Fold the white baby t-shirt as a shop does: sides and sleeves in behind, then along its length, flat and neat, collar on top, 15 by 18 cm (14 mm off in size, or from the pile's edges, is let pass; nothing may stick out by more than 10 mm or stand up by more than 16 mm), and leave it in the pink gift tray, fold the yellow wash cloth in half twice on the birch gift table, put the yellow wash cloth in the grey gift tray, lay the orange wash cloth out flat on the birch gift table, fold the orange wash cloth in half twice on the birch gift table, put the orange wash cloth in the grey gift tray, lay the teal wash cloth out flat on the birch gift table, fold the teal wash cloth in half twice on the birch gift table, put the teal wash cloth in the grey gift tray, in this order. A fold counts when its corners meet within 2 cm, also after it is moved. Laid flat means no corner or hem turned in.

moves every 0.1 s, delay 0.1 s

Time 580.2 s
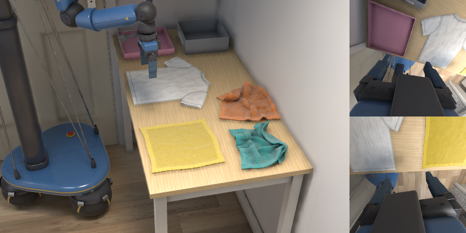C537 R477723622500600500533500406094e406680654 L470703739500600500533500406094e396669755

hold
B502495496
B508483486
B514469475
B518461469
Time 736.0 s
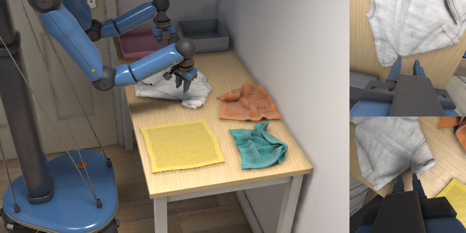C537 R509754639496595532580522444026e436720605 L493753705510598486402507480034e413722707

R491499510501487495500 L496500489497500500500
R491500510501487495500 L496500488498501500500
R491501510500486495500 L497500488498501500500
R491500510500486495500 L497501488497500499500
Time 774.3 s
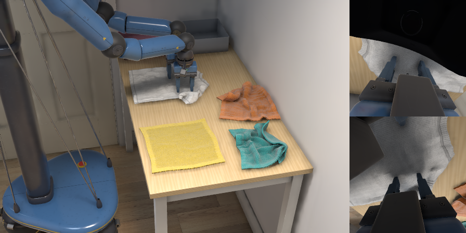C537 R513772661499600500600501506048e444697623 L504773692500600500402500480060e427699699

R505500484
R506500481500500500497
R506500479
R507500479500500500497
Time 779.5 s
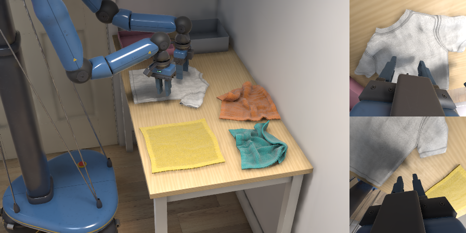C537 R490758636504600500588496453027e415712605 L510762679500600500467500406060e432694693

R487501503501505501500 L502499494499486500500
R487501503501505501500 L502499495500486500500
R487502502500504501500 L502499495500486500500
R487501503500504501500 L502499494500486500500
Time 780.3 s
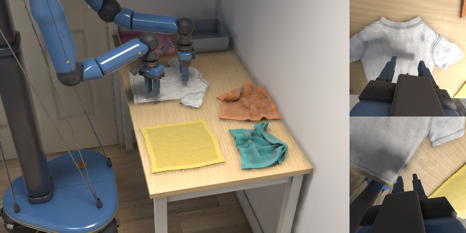C537 R478759638503600500581498441027e407713602 L512762674500600499510499400060e435692691

R487501502500505501500 L501499495500486500500
R487501503500505501500 L502499495500486500500
R487502503500504501500 L502499495500486500500
R487502503501504501500 L502499495500486500500
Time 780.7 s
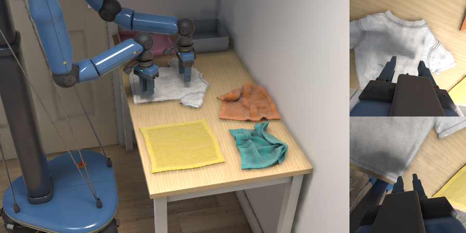C537 R472760640502600500576498435027e402713600 L513761671500600499534500406060e436690690

R487501503501505501500 L501500495500486500500
R487501503500505501500 L501500495500486500500
R487501503500504500500 L501500496500486500500
R488501503500504500500 L501499496500487500500
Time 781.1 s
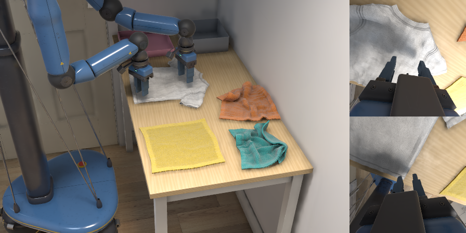C537 R467761641501600500572500430027e400713599 L513761669500600499551500414060e437689689

R489501502500504501500 L500499497500488500500
R492501501500503501500 L500500498500491499500
R494501501 L500500498500494500500
L500500499500497500500
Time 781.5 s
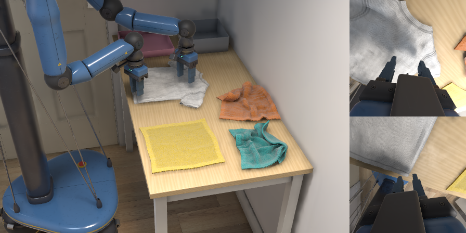C537 R462761642500600500568500426027e397713597 L514761668500600500565499424060e437689688

R499500501
L500500500
hold
B500501499
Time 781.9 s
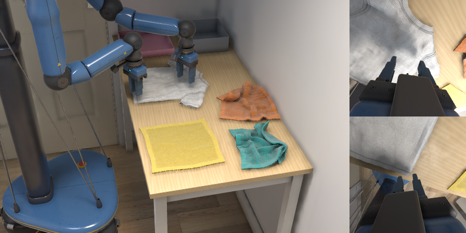C537 R462761642500600500568500426027e397713597 L514761668500600500567499426060e437689688

B501505493
R500499500500501500500 B504513481
B507522467
R500500502500500500500 B510531454
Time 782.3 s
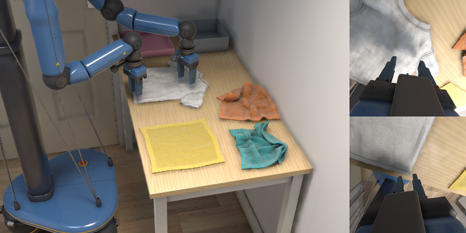C537 R462761642500600500564500423027e396713599 L515761665500600500564500423060e439689689

B512538444
B514543436
B515546430
B517547426
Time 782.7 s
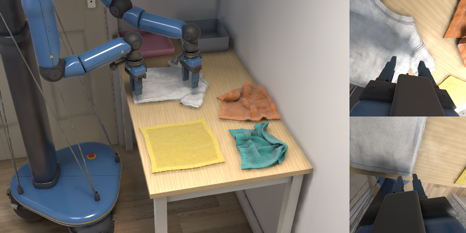C537 R462761644500600500549500413027e390713611 L518761657500600499549499413060e447689693

B517547426
B516545430
B514542435
B513538442
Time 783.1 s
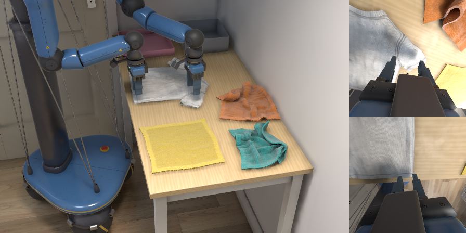C537 R463761644500600500529500404027e385713629 L521761645500600499529499404060e459689696

B510531452
B507523464
B504514478
B502506491
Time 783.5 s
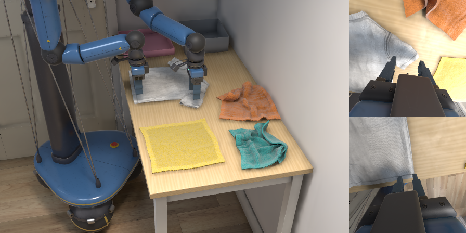C537 R464761645500600500516500401027e384713641 L522761638500600499516499401060e468689696

hold
hold
hold
hold
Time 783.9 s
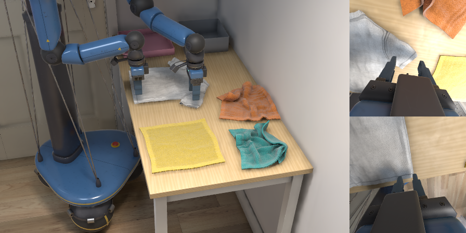C537 R463761644500600500515500401027e384713643 L521761637500600500515500401060e469689696

hold
hold
hold
hold
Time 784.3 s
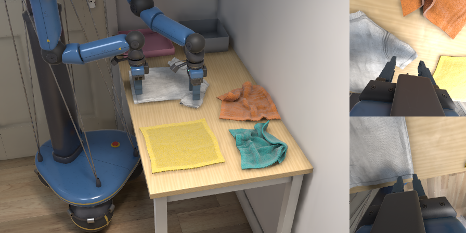C537 R464761645500600500515500401027e384713643 L521761637500600499515499401060e469689696

R499501500500500500503 L499501500500500500497
R500503500 L500503501
R500506501 L500506502
R499508501500499500500 L500507502
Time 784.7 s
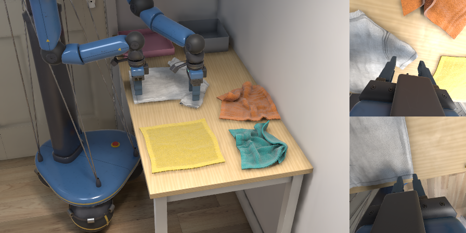C537 R464762645500600500515500401029e384713643 L521762638500600499515499401060e469689696

R499509500 L500509501500499500497
R499509500 L500510501501499500497
R499510500 L500509501
R500510500 L500510501500500500497
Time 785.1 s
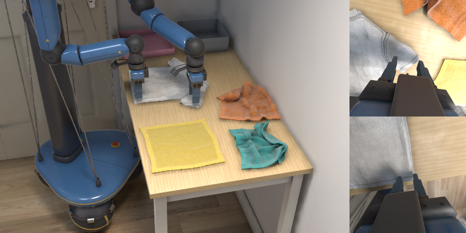C537 R463767645500600500516500401030e384713643 L521766638500600500516500401054e469688696

R500509500 L500510500
R500509501 L500509500500500500497
R500509501 L500509500
R500508500 L500508500500500499497
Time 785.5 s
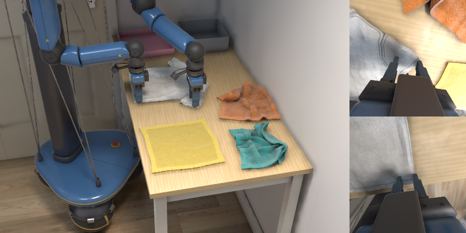C537 R463771645500600500516500401030e383713643 L521771638500600500516500401048e471686694

R500506499 L500506500
R500504500 L499504500500500500497
L500502500
L500502500500500500497
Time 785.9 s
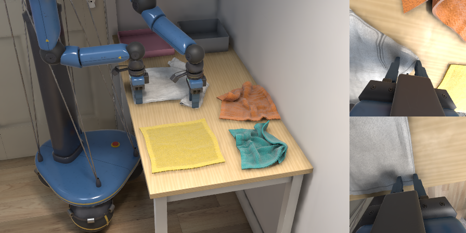C537 R463773645500600500516500401030e384713643 L521773638500600500516500401042e471685693

hold
L500501501500500500497
hold
L499502501500500501497
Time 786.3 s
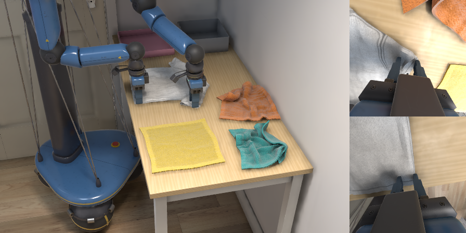C537 R463773645500600500516500401030e384713643 L521773638501600500516500401037e471685693

hold
L500502501500500500497
hold
L499501500500500500497
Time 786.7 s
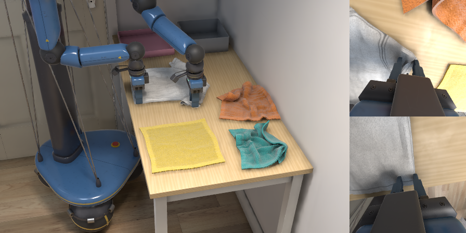C537 R463773645500600500516500401030e384713643 L521773638500600500516500401031e472685693

hold
hold
L500502501
R500501500500500500497 L500502501500500500497
L500501501500500500508
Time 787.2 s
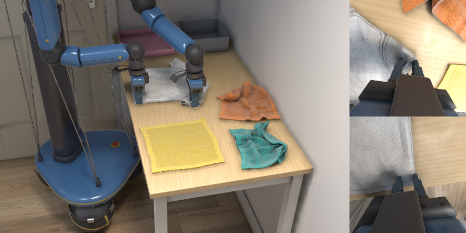C537 R463773645500600500516500401030e384713643 L521773638501600500516499401028e471685694

L500502501501500501497
R500501500500500500497
L499501500500500500500
R500501499499500500497 L499501500500500500508
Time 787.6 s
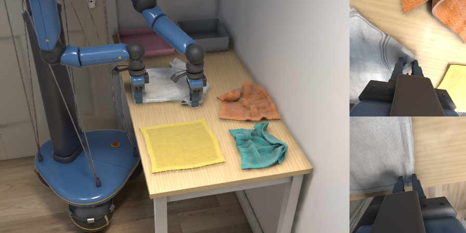C537 R463773645500600500516500401025e384713643 L521773638500600500516500401023e472685693

L499502501500500500497
R500502500500500500497
hold
R500501500500500500497 L500502501500500500496
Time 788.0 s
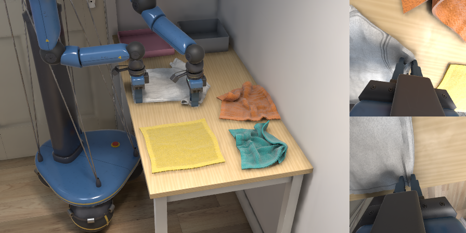C537 R463773645500600500516500401019e384713643 L521773638500600500516500401019e471685694

hold
R500502499500500500497 L500501501500500501497
hold
R500501500500500500497 L500502500501500500497
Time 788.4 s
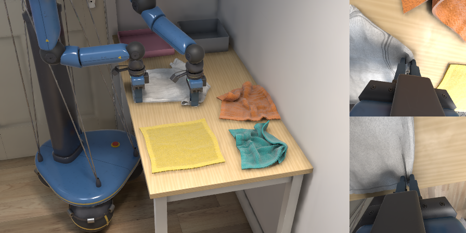C537 R463773645500600500516500401013e384713643 L521773638500600499516499401016e471685694

hold
R500502499500500500497 L499502500500500500497
hold
L500501501500500500497
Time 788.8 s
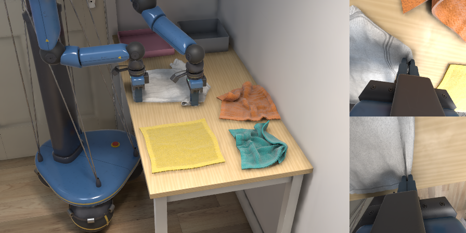C537 R464773645500600501516500401005e384713643 L521773638500600500516500401010e472685693

hold
hold
hold
hold
R499500500498500500497 L500498502499500500497
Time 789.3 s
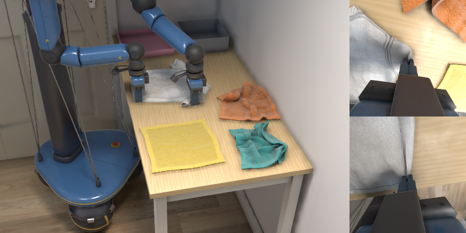C537 R464773645500600501516501401005e384713643 L521773638501600500516500401004e471685693

R499499501496500500500 L499493503498500500500
R500498501496500499500 L499490505496500500500
R500497501496500499500 L499487506496500499500
R499496502496500499500 L498486507496500499500
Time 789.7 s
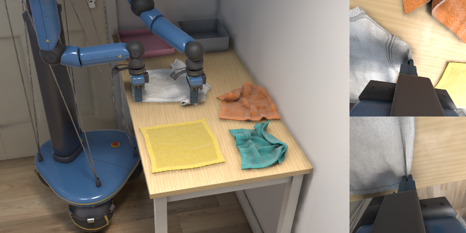C537 R463773645501600496516496401004e383713643 L521770639501600496516496401003e468690698

R500495503495500499500 L498485508495500499507
R500495503494500499507 L499486511494500499500
R500495503494500499500 L498486513494500499500
R499496503494500499500 L497486514494500500500
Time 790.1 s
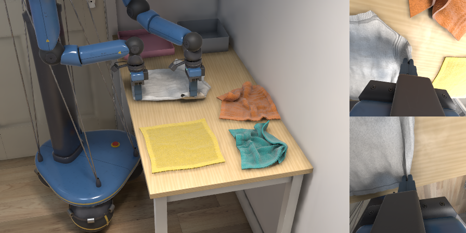C537 R463771646502599488516488402004e383713642 L521763644503599488516487402004e462699708

R499496504494500499500 L498487516495500499500
R499495505494500499500 L498489517494500499500
R499495505494500499500 L497490518494500499500
R499497505494500499500 L497492520494500499500
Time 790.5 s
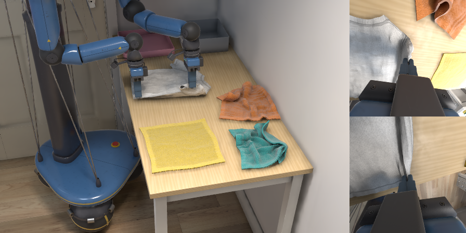C537 R463769648504598480516480403005e383713642 L520758650504598480515479403004e458704715

R500497505493500499500 L497495521493500499500
R499498505493500499500 L496498521493499499500
R499499506494500499500 L497500521494499499500
R499499505494500499500 L497502520494500499500
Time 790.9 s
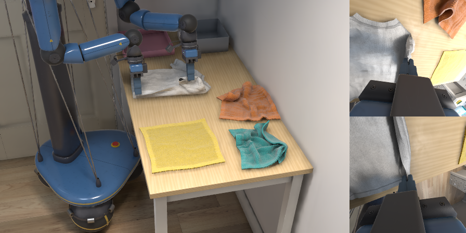C537 R463768650505595469516469406005e384713642 L518756660506595469516469406004e450709726

R499499504494500499500 L497505519494500499500
R499500505494500499500 L497508517494500499500
R499501505494500499500 L497509516494500499500
R499502503494500499500 L498510515494500499500
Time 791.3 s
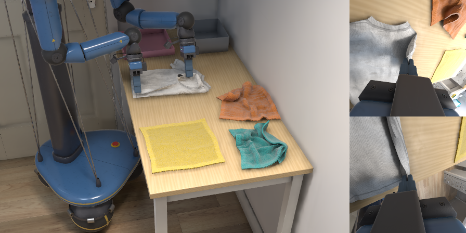C537 R462768653507592460515460410005e386713643 L517758668507592460515460410004e444711733

R499502503494500499500 L498512513494500499500
R500502503494500499500 L498513511494500499500
R500502502495500499500 L499512509495500499500
R499502502496500499500 L499512508496500499500
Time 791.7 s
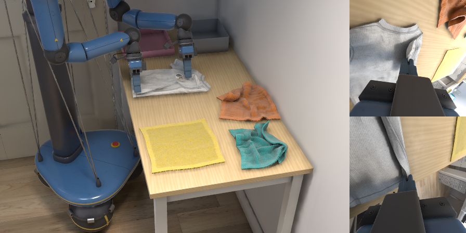C537 R462768654508587452514452414004e388713643 L516763674508588452514452414004e439712737

R500502502496500499500 L499511506496500499500
R500502501496500500500 L499510505496500499500
R500501500497500500500 L500508503497500499500
L500505502
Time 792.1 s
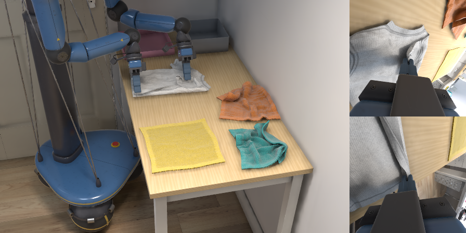C537 R462769654509584447514446417004e389713644 L516768676509584447514446417004e437713738

hold
R500500500
hold
hold
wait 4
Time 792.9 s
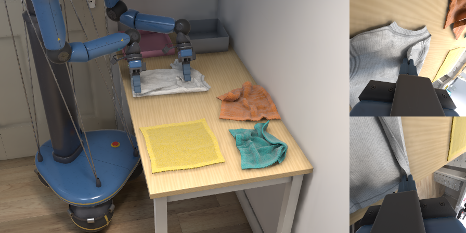C537 R462769655509584447514446417004e389713644 L516769677509584447514446417004e437713738

hold
R499500500499500500520 L500500500499500500520
hold
hold
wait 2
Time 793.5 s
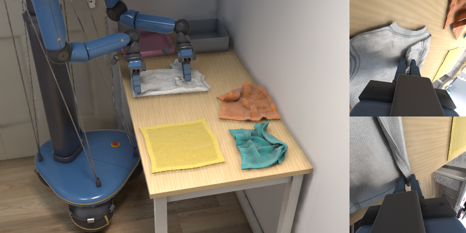C537 R462770655509584446514445417025e389713644 L516769677509584446514445417022e437713738

hold
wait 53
R500496503 L499496502
R499492505 L499492505
R498488510 L498488510
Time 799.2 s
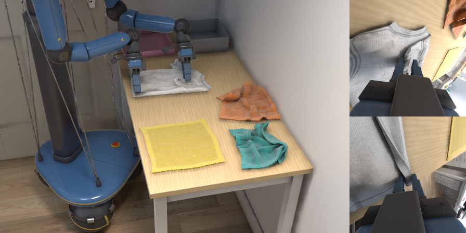C537 R462768655509584446514445417024e389713644 L516768677509584446513445417024e437713739

R498486513501500500500 L497486513501500500500
R498483513505500501500 L497484513505500501500
R498482510509500502500 L498482510509500502500
R499482506512500502500 L499481505512500502500
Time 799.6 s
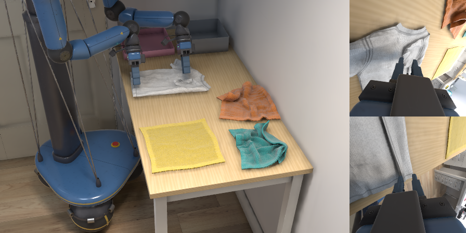C537 R461762661508586450515450415024e390713645 L515761682509586450514449415024e435713740

R499484503512500502500 L500483503512500502500
R499487501509500501500 L500487502510500502500
R500490501507500501500 L500490501507500502500
L500494500504500501500
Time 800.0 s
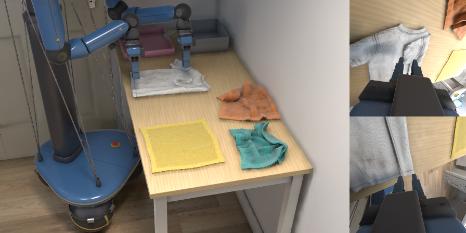C537 R461755662507593465516464408024e388713644 L515755684506593465515464408024e439713737

hold
R500500500
hold
L500500499
L501501495
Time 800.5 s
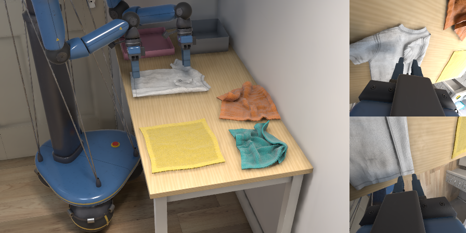C537 R461755662506594467516466407024e388713644 L515754684506594467516466407024e440712737

L503502490
L505504485
L506506482
L507508480
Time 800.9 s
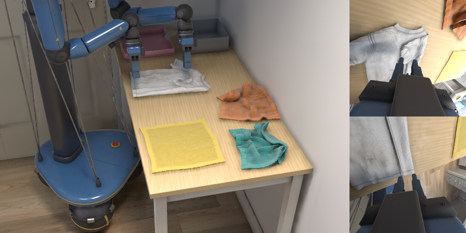C537 R461755662506594466516466407024e388713644 L516755680506594467516466407024e442712735

L506511481
L505513483
L504515486499501500500
L504518489
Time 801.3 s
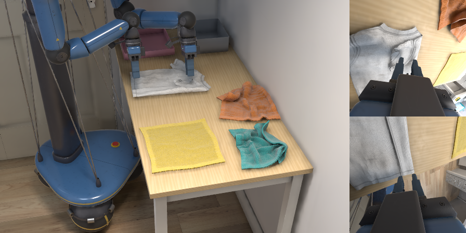C537 R461755662506594466516466407024e388713644 L519761671505594467515466407024e447710730

L503521492
L501517498
L499509505
L497504515
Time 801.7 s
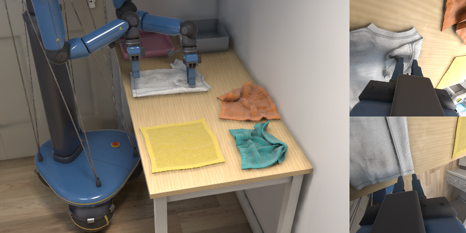C537 R461755662506594466516466407024e388713644 L520768668505594466515466407024e449710729

L495501524
L494500527
L495499525
L496499524
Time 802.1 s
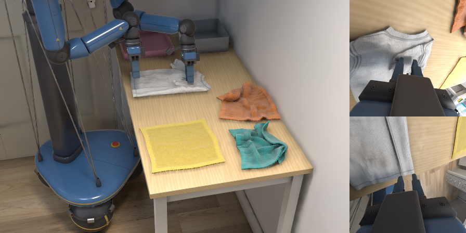C537 R461755662506594466516466407024e388713644 L518769677505594466515466407024e444711734

L495500523
L495499523
L495497523
L496493521503500500500
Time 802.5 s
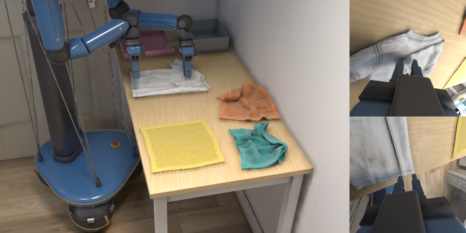C537 R461755662506594467516466407024e388713644 L516769687505594466515465407024e439713738

L496490518506500501500
L497487514507500501500
L497485510507499501500
L497486507507500501500
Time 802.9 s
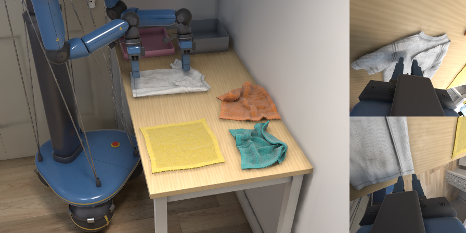C537 R461755662506594466516466407024e388713644 L515765695505596472515472405024e437713739

L498489504505500501500
L499493502
hold
hold
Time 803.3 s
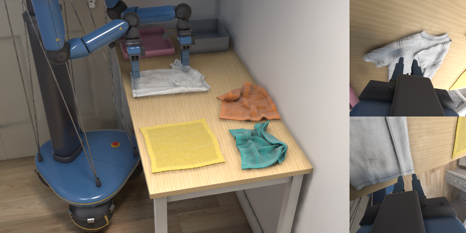C537 R461755662506594466516466407024e388713644 L514760698504598479516479404024e438713738

hold
R499501505502502500506 L500500500501502500506
R498503511504504500500 L500501502503504500500
R498504518506505501500 L500502503504505500500
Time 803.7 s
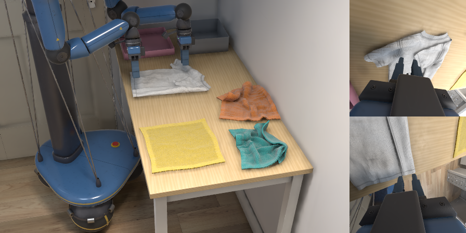C537 R460755664505595469513469406027e389713644 L514760698503598481513481403024e438713738

R498506523508506501500 L499502504505506500500
R497507528509508500500 L499502505505508500500
R497507530510509500500 L500502505506509500500
R497507531511509500500 L500502506506509501500
